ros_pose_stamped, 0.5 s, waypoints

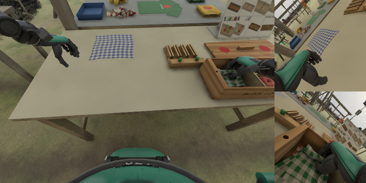R 528 -489 41, 22 0 -98, 98 2 22, 24, tips 15 28 124, 21 65 125, 4 68 125, -12 66 121, -28 68 109. L 526 304 129, -1 0 -100, -95 31 1, 56, tips 15 -11 125, 21 -83 126, 4 -82 126, -12 -83 122, -28 -85 109. Base. Head 0 49. Camera 134 0 452, 55 0 -83, 0 -100 0
right_pose: {position: {x: 0.5278, y: -0.4889, z: 0.0410}, orientation: {x: 0.696, y: 0.710, z: 0.078, w: 0.077}}
right_gripper: {position: 0.0239}
right_thumb: {thumb_x: 0.0150, thumb_y: 0.0280, thumb_z: 0.1242}
right_index: {index_x: 0.0209, index_y: 0.0655, index_z: 0.1253}
right_middle: {middle_x: 0.0045, middle_y: 0.0684, middle_z: 0.1252}
right_ring: {ring_x: -0.0122, ring_y: 0.0660, ring_z: 0.1212}
right_little: {little_x: -0.0278, little_y: 0.0677, little_z: 0.1089}
left_pose: {position: {x: 0.5261, y: 0.3037, z: 0.1294}, orientation: {x: 0.587, y: -0.810, z: -0.002, w: 0.004}}
left_gripper: {position: 0.0561}
left_thumb: {thumb_x: 0.0147, thumb_y: -0.0114, thumb_z: 0.1247}
left_index: {index_x: 0.0209, index_y: -0.0826, index_z: 0.1256}
left_middle: {middle_x: 0.0043, middle_y: -0.0824, middle_z: 0.1257}
left_ring: {ring_x: -0.0123, ring_y: -0.0832, ring_z: 0.1218}
left_little: {little_x: -0.0278, little_y: -0.0852, little_z: 0.1094}
base: {forward: 0.0000, left: 0.0000, turn_left: 0.000}
head: {pan: -0.001, tilt: 0.849}

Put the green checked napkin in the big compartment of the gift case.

right_pose: {position: {x: 0.5292, y: -0.4877, z: 0.0526}, orientation: {x: 0.693, y: 0.713, z: 0.075, w: 0.073}}
right_gripper: {position: 0.0274}
right_thumb: {thumb_x: 0.0151, thumb_y: 0.0278, thumb_z: 0.1242}
right_index: {index_x: 0.0209, index_y: 0.0655, index_z: 0.1252}
right_middle: {middle_x: 0.0044, middle_y: 0.0726, middle_z: 0.1263}
right_ring: {ring_x: -0.0122, ring_y: 0.0661, ring_z: 0.1211}
right_little: {little_x: -0.0279, little_y: 0.0694, little_z: 0.1089}
left_pose: {position: {x: 0.5266, y: 0.3040, z: 0.1289}, orientation: {x: 0.587, y: -0.810, z: -0.002, w: 0.005}}
left_gripper: {position: 0.0563}
left_thumb: {thumb_x: 0.0148, thumb_y: -0.0116, thumb_z: 0.1247}
left_index: {index_x: 0.0207, index_y: -0.0824, index_z: 0.1256}
left_middle: {middle_x: 0.0043, middle_y: -0.0821, middle_z: 0.1257}
left_ring: {ring_x: -0.0127, ring_y: -0.0840, ring_z: 0.1218}
left_little: {little_x: -0.0270, little_y: -0.0850, little_z: 0.1094}
base: {forward: 0.0000, left: -0.0001, turn_left: 0.000}
